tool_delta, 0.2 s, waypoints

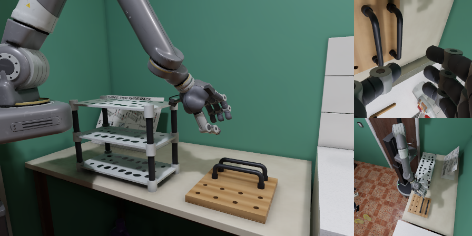R 132 176 779, 59 72 36, 33 -62 71, 32, tips 0 -29 175, 30 26 178, 0 26 178, -30 26 178. Camera 410, 0 20 98, 100 2 0

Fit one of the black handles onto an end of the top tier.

R481448540486516506501t500501500i500500500m500500500r500500500
